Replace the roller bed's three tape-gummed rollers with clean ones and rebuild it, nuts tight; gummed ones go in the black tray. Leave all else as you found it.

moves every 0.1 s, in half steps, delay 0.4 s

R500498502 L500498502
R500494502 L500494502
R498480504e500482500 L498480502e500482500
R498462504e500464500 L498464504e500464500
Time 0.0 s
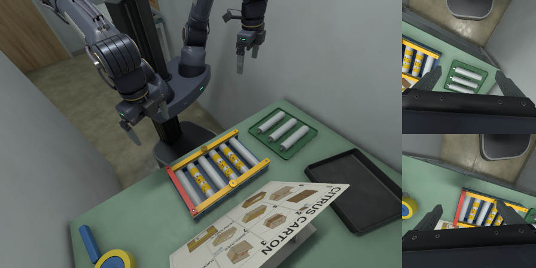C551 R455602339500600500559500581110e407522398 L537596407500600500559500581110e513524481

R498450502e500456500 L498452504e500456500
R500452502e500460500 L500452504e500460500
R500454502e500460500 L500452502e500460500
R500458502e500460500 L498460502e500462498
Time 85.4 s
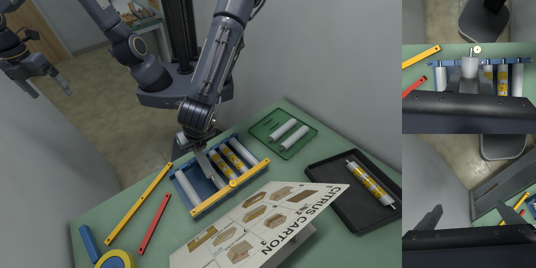C551 R370585370500600500600500498110e392506443 L482631340487595528589499546031e522527376

L502536500502500502500
L502520502
hold
L502498502
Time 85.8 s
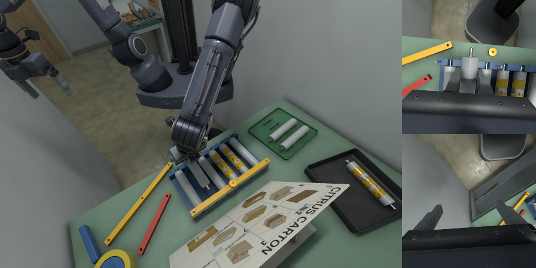C551 R370585370500600500600500498110e392506443 L475641336483594529584499553031e518534370

hold
L502500502
L502504500492500496500
L504508500482502491500
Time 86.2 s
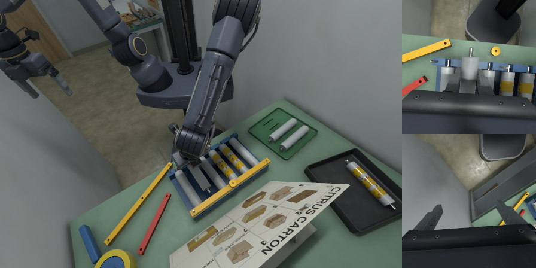C551 R370585370500600500600500498110e392506443 L476646336482594530584499554031e518538367

L504510500478502487500
L502510500480502489500
L504508498
L504508498
L506510496
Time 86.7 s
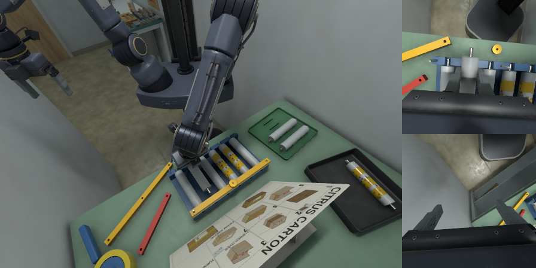C551 R370585370500600500600500498110e392506443 L476647336485596524585500553031e516536369

L504506496
L506502494
L506500494
L508500494
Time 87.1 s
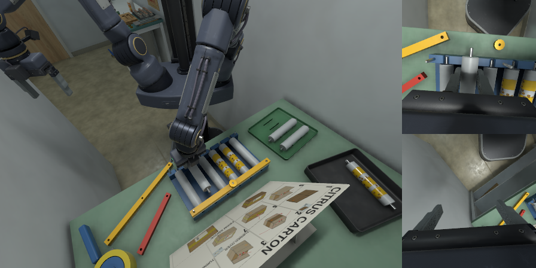C551 R370585370500600500600500498110e391506443 L476650335491598515585500552031e512534370

L508500492
L510500490
L502498502
hold
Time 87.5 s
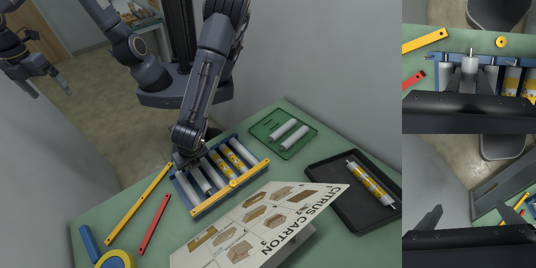C551 R370585370500600500600500498110e392506443 L477651334490598515585500552031e512536369

hold
hold
hold
hold
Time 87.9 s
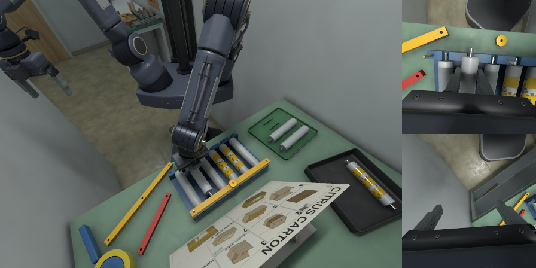C551 R370585370500600500600500498110e391506443 L477651333490598516585500552031e512536369

L500498502
L498496506
L498496508
L496494510
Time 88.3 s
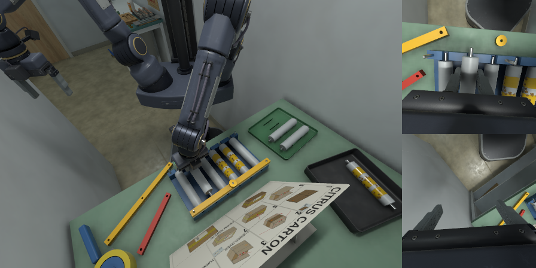C551 R370585370500600500600500498110e392506443 L477651333490598516585500552031e512536369

L496488510
L496482508502500502500
L498478508516498509500
L498478506529498517500
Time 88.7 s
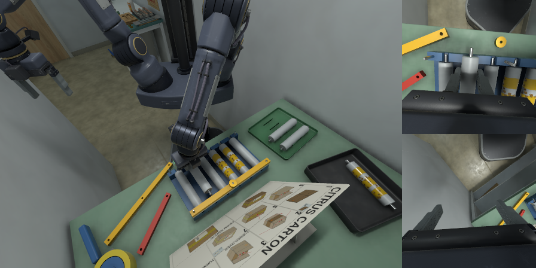C551 R370585370500600500600500498110e392506443 L477651334491598515585500552031e512535369

L500486504522498513500
L500492502
hold
L500498502
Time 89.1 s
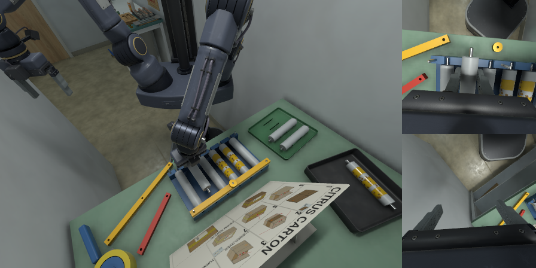C551 R370585370500600500600500498110e392506443 L476647336486596523585500553031e514535370

hold
hold
L502500502
L504500502
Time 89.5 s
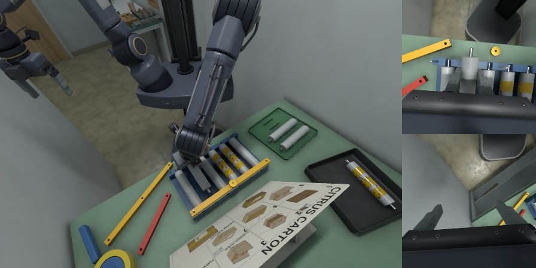C551 R370585370500600500600500498110e392506443 L476646336482594530585499553031e518538367

hold
hold
hold
L500502500494500498500
L502506500484502491500
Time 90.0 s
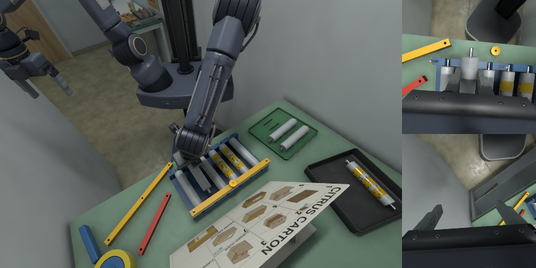C551 R370585370500600500600500498110e392506443 L476646336482594530585499553031e518538367

L502508500476504487500
L502508500478502489500
L504510498
L504508498498500498500
L506508496
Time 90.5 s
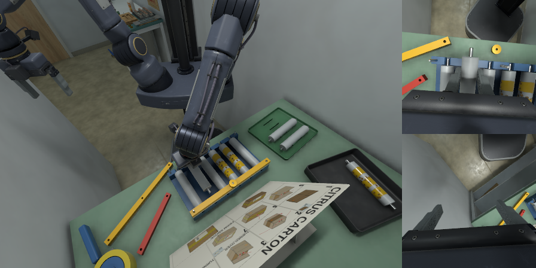C551 R370585370500600500600500498110e392506443 L476647336485596525585500553031e516536369

L506506496
L506502494
L506500494
L508500494
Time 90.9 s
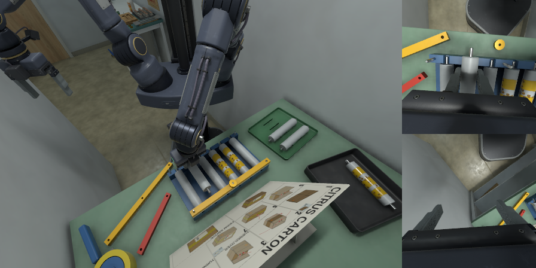C551 R370585370500600500600500498110e391506443 L476649335490598515585500552031e512534370

L508502492
L510502490
L502498502
L502496502
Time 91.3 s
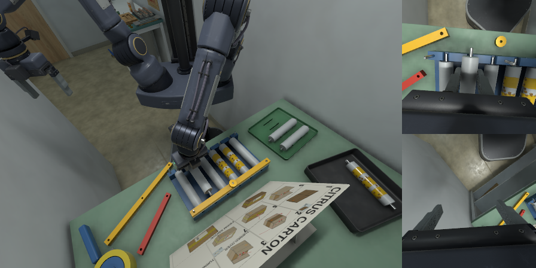C551 R370585370500600500600500498110e392506443 L477650334490598515585500552031e512535369

hold
hold
hold
hold
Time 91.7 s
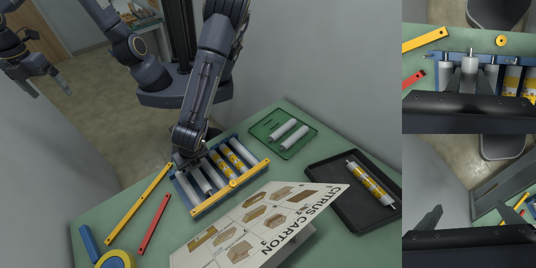C551 R370585370500600500600500497110e391506443 L477651333490598516585500552031e512536369

L500498502
L498496506
L496496510
L496494510
L496488510
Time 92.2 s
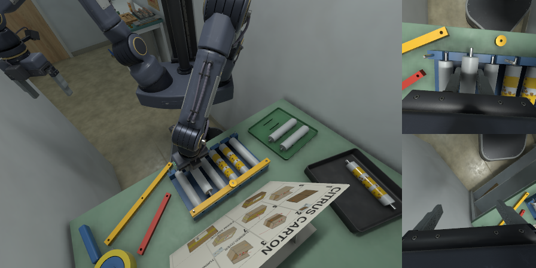C551 R370585370500600500600500498110e392506443 L477651333490598516585500552031e512536369

L496482508502500502500
L498480506516498509500
L500482506529498517500
L502488504522498513500
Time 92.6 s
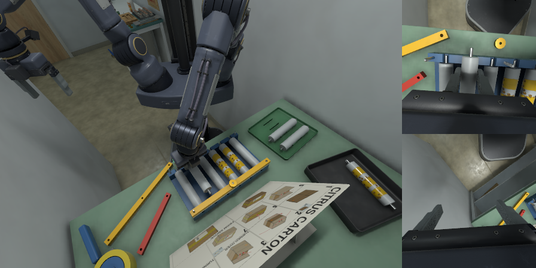C551 R370585370500600500600500498110e392506443 L477650335490598515585500552031e512535370

hold
hold
hold
hold
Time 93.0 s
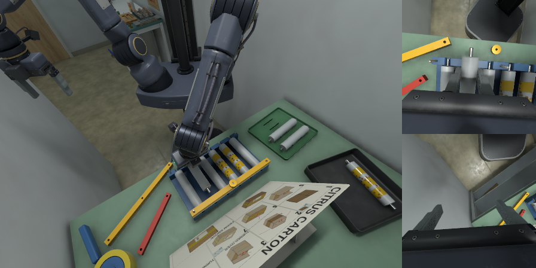C551 R370585370500600500600500498110e391506443 L476646336482594528585500553031e516537368

hold
L502502500496500498500
L502506500488502494500
L502508500482502491500
L502510500480502489500
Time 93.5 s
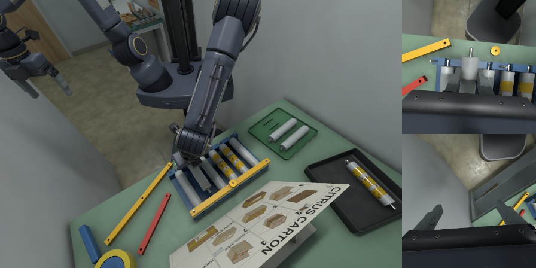C551 R370585370500600500600500498110e392506443 L476646336482594530585500553031e518538367

L502510500484502491500
L502510498
L504508498496500498500
L504508498
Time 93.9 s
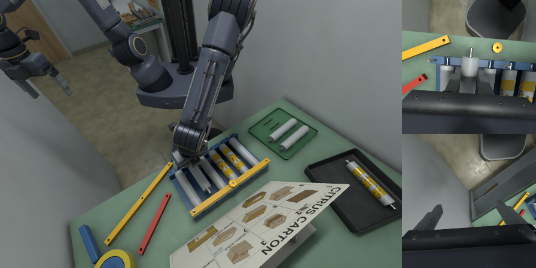C551 R370585370500600500600500498110e392506443 L476648336486596523585500553031e515536369

L504506496
L506502494
L508500494
L508500494
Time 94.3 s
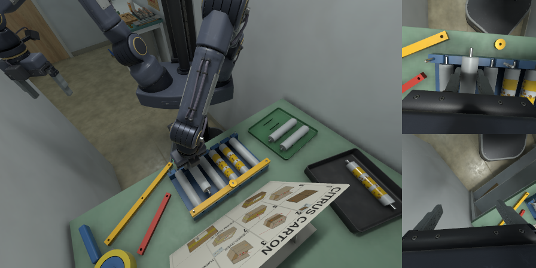C551 R370585370500600500600500498110e391506443 L476650335490598515585500552031e512535370

L508500492
L508498490
L502498502
hold
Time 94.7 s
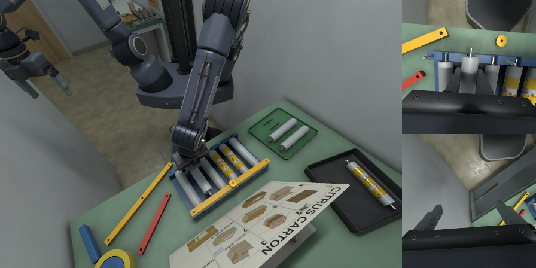C551 R370585370500600500600500498110e392506443 L477651333490598515585500552031e512536369

hold
hold
hold
hold
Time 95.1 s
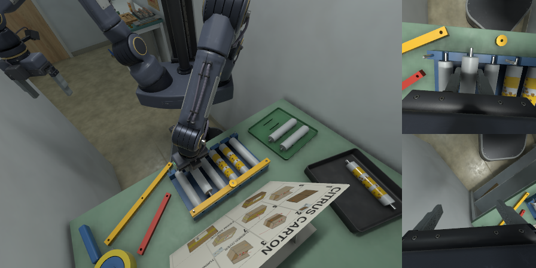C551 R370585370500600500600500498110e391506443 L477651333490598515585500552031e512536369

L500498502
L498498504
L496496508
L496494510
L496488510
L496482510504500502500
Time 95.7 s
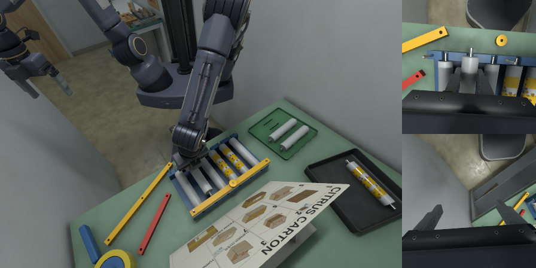C551 R370585370500600500600500498110e392506443 L477651333490598515585500552031e512536369

L498478508518498509500
L500476504529496517500
L502484502522498513500
hold
